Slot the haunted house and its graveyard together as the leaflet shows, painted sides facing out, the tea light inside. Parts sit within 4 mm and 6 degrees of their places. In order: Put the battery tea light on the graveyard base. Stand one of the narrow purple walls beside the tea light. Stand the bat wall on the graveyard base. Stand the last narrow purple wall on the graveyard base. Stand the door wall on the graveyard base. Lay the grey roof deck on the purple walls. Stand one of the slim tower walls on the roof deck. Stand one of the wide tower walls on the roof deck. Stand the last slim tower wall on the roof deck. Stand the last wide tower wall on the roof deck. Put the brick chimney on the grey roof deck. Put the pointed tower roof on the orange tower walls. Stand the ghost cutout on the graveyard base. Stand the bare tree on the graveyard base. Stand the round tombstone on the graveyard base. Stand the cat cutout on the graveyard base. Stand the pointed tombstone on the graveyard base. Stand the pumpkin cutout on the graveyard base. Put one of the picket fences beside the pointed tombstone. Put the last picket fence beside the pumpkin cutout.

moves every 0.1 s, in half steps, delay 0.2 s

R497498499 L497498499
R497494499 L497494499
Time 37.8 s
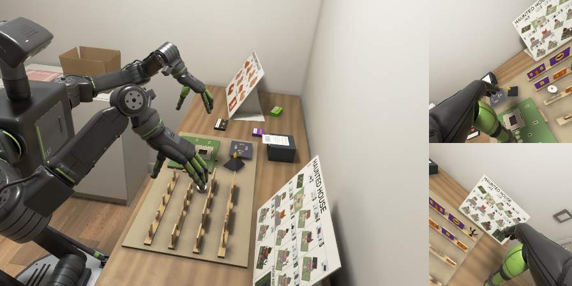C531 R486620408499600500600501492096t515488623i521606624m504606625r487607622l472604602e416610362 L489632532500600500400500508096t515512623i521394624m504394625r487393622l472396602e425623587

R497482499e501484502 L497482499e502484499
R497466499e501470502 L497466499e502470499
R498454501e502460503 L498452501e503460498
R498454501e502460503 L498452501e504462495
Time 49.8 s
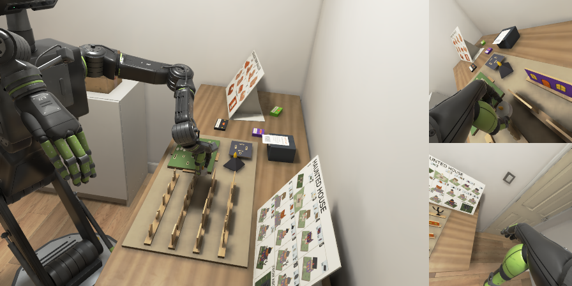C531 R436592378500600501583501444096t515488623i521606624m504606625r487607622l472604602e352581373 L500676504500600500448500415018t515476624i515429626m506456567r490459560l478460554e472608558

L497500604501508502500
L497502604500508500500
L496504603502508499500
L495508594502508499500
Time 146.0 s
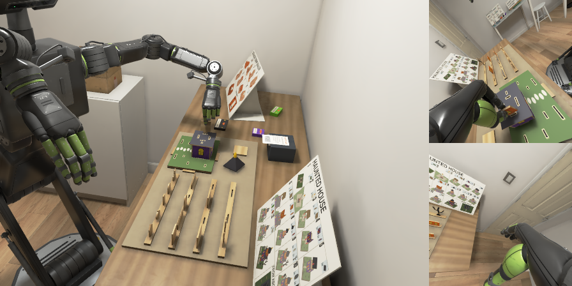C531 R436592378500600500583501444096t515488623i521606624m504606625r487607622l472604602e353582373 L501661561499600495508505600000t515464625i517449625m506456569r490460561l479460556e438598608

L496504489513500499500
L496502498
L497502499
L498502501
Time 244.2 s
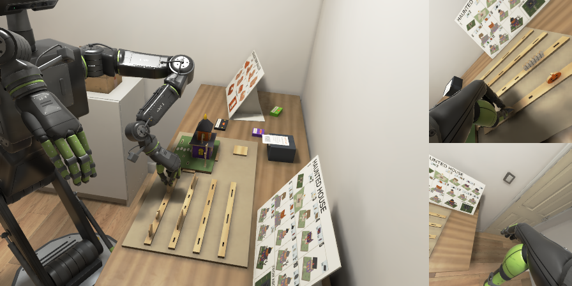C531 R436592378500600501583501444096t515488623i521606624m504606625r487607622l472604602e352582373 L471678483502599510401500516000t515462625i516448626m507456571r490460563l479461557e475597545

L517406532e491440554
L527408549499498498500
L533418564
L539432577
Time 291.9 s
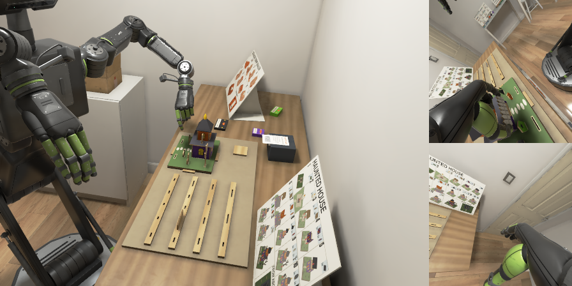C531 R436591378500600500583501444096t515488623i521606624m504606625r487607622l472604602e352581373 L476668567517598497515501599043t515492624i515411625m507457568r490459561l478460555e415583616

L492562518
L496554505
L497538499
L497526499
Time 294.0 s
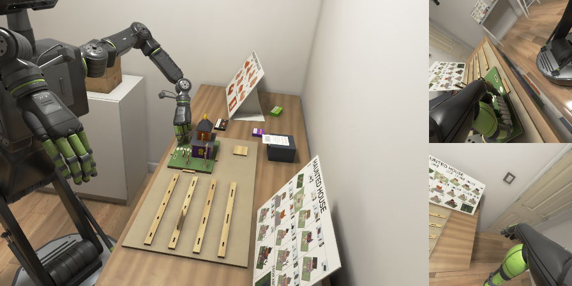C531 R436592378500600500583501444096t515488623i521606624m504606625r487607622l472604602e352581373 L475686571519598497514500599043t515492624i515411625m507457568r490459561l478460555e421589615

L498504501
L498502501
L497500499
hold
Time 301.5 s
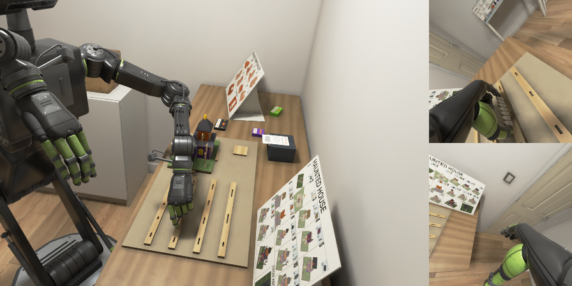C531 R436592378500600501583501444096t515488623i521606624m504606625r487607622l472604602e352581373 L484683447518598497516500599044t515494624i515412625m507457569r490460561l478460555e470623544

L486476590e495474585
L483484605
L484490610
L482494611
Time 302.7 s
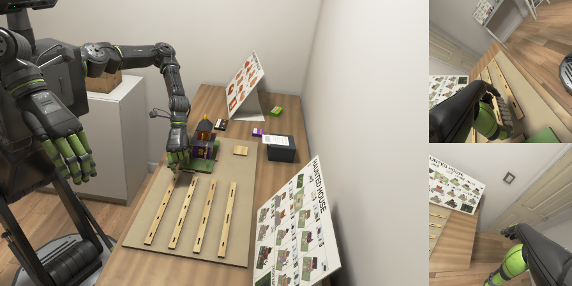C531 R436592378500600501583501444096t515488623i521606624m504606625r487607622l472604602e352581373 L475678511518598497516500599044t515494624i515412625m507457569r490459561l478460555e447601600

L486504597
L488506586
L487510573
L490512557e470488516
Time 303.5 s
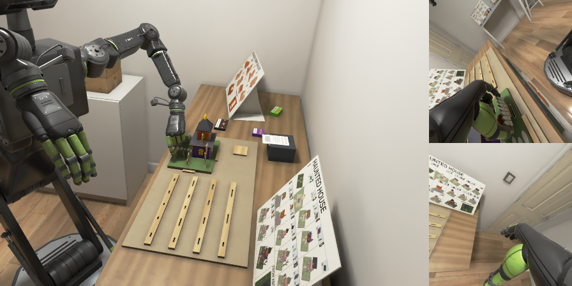C531 R436592378500600500583501444096t515488623i521606624m504606625r487607622l472604602e352581373 L471683540517598497516500599044t515494624i515412625m507457569r490459561l478460555e432589611

hold
hold
L497498499
hold
L498498497
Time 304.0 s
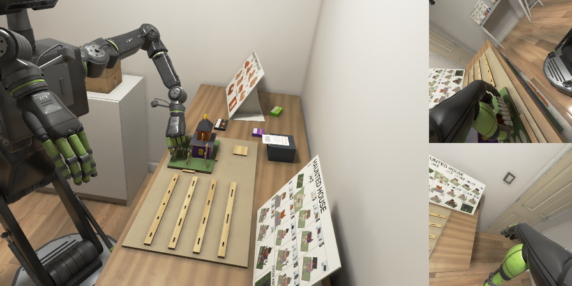C531 R436592378500600500583501444096t515488623i521606624m504606625r487607622l472604602e352581373 L471684540517598497516500599044t515494624i515412625m507457569r490459561l478460555e432589611

hold
L496498498
hold
hold
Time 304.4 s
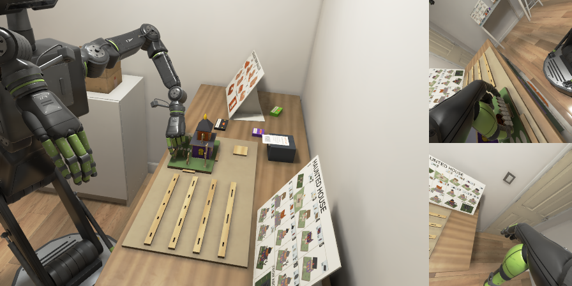C531 R436592378500600500583501444096t515488623i521606624m504606625r487607622l472604602e352581373 L471684540517598497516500599044t515494624i515412625m507457569r490459561l478460555e433589610

L497500499
L496502498502500499500
L496502498
L497502499
L498502501
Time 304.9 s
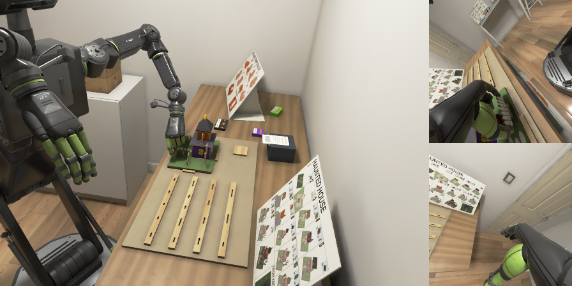C531 R436592378500600500583501444096t515488623i521606624m504606625r487607622l472604602e352581373 L470685540517598498516499599044t515494624i515412625m507457569r490459561l478460555e433590610

L497502499
L497504499
L498506501t499495500
hold
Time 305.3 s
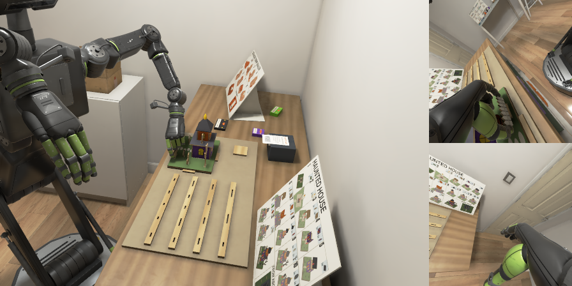C531 R436592378500600500583501444096t515488623i521606624m504606625r487607622l472604602e352581373 L470686539517598498516499599044t515494624i515412625m507457569r490459561l478460555e434590610

L497500499
hold
hold
hold
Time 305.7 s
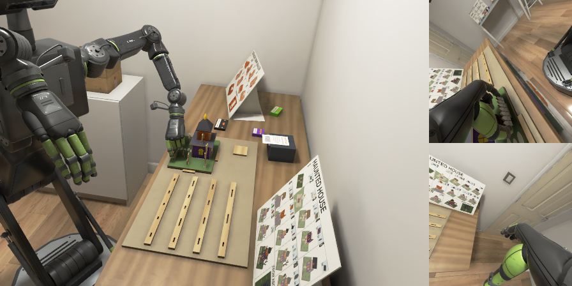C531 R436592378500600500583501444096t515488623i521606624m504606625r487607622l472604602e352581373 L470686540517598498516499599044t514494624i515413625m507457569r490459561l478460555e434590610

L497500499
L497502499
L498504501
hold
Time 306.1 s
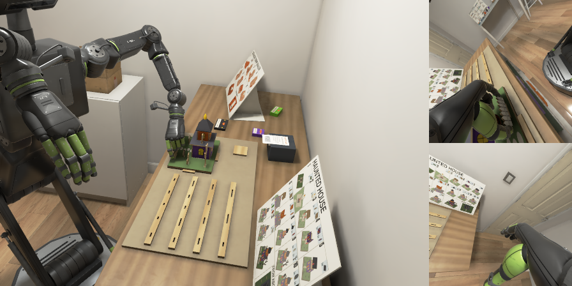C531 R436592378500600500583501444096t515488623i521606624m504606625r487607622l472604602e352581373 L470687540517598498516499599044t514494624i515413625m507457569r490459561l478460555e434590610

L497500499
hold
L497498499
hold
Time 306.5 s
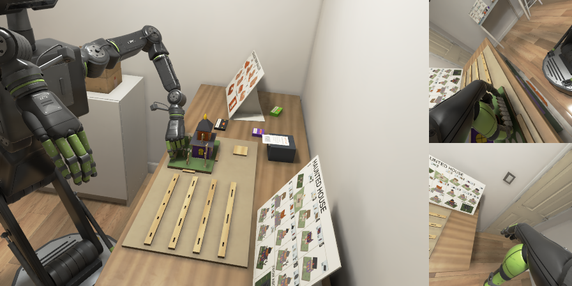C531 R436592378500600500583501444096t515488623i521606624m504606625r487607622l472604602e352581373 L470687540517598498516499599044t514494624i515413625m507457569r490459561l478460555e434591610

Lt501496500i501504500
Lt500499500i500501500
Lt500501500i500499500
Lt500503500i500497500
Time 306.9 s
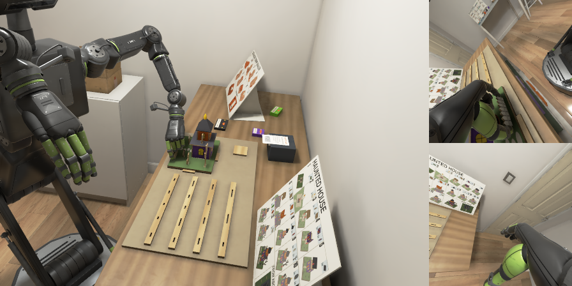C531 R436592378500600500583501444096t515488623i521606624m504606625r487607622l472604602e352581373 L470687540517598498516499599045t514494624i515412625m507457569r490459561l478460555e434591610

Lt500505500i500495500
Lt500507500i500493500m500500503r500500502l500500502
Lt501505500i500495500m500500504r500501503l501501502
Lm500500504r500501504l501501503
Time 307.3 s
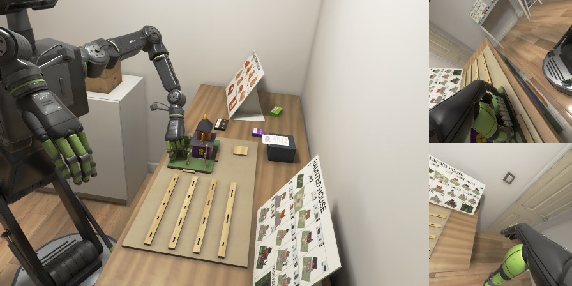C531 R436592378500600500583501444096t515488623i521606624m504606625r487607622l472604602e352581373 L470687540517598498516499599052t514499624i515407625m507457569r490459561l478460556e434591610

Lm499500503r500500502l500500502
Lr500500502l500500502
Lr500500502
hold
hold
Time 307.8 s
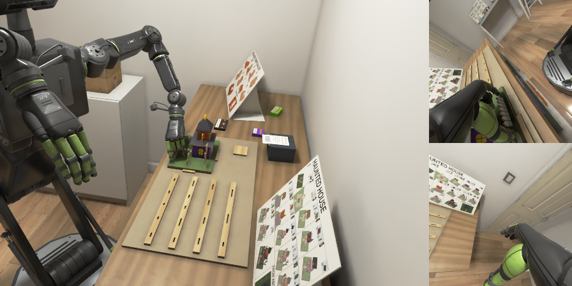C531 R436592378500600500583501444096t515488623i521606624m504606625r487607622l472604602e352581373 L470687540517598498516499599056t515502624i515405625m506457574r490460566l478461559e434591610

L497482499
L497462499
L498442501
L496428500
L492412502
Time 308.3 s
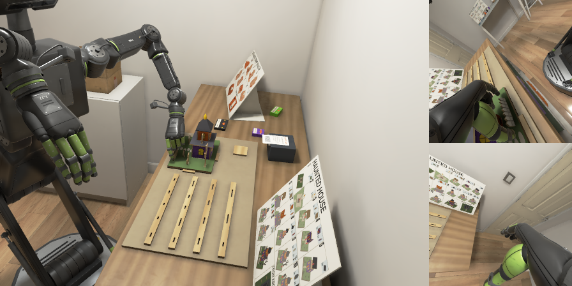C531 R436592378499600500583501444096t515488623i521606624m504606625r487607622l472604602e352581373 L470681540518598498516499599056t515502624i515405625m506457574r490460566l478461559e431588611

L489404504
L481402507
L469406511
L451426520
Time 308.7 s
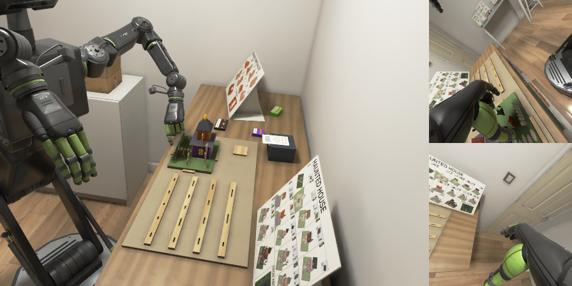C531 R436592378500600500583501444096t515488623i521606624m504606625r487607622l472604602e352581373 L469664541518598498516499599056t515502624i515405625m506457574r490460566l478461559e420580614

L436446529
L429474533
L434496530
L446512523
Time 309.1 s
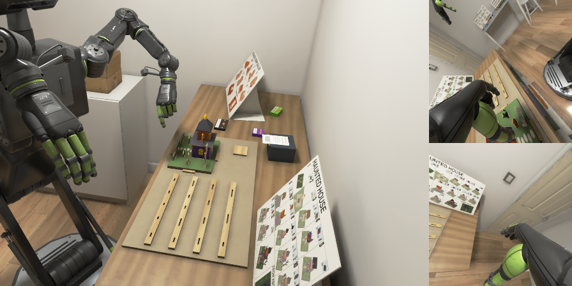C531 R436592378500600501583501444096t515488623i521606624m504606625r487607622l472604602e352581373 L458649546518598498516499599056t515502624i515405625m506457574r490460566l478461559e402574617

L459520517
L478522511
L493520504
L498514501
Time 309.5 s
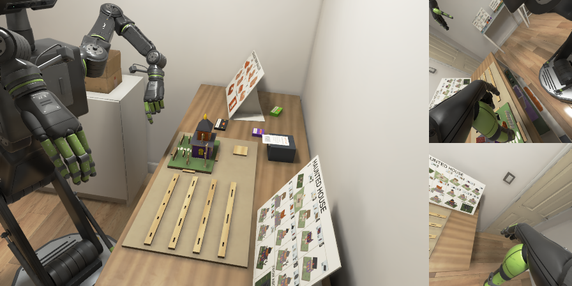C531 R436591378500600501583501444096t515488623i521606624m504606625r487607622l472604602e352581373 L447653550518598498516499599056t515502624i515405625m506457574r490460566l478461559e393572616

hold
hold
hold
hold
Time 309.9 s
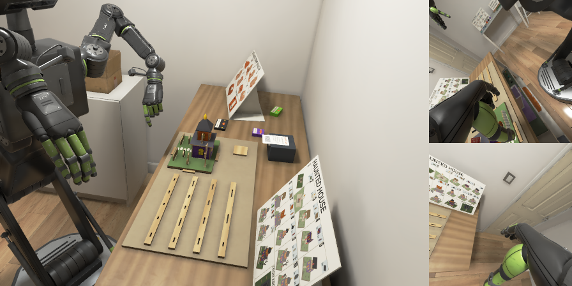C531 R436592378500600500583501444096t515488623i521606624m504606625r487607622l472604602e352581373 L447655551518598498516499599056t515502624i515405625m506457574r490460566l478461559e394573616

hold
hold
hold
hold
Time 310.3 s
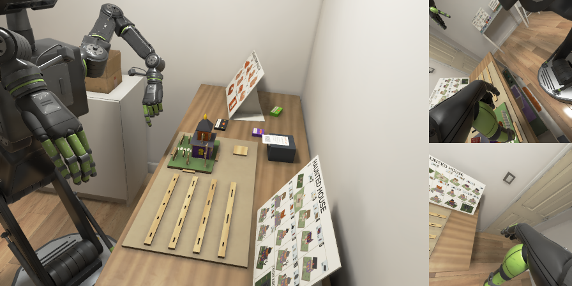C531 R436592378500600500583501444096t515488623i521606624m504606625r487607622l472604602e352581373 L447655551518598498516499599056t515502624i515405625m506457574r490460566l478461559e394573616

hold
hold
hold
hold
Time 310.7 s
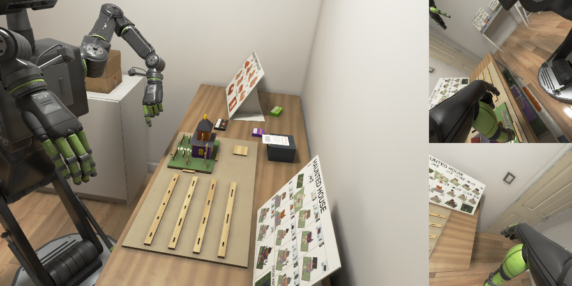C531 R436592378500600500583501444096t515488623i521606624m504606625r487607622l472604602e352581373 L447655551518598498516499599056t515502624i515405625m506457574r490460566l478461559e394573616

done
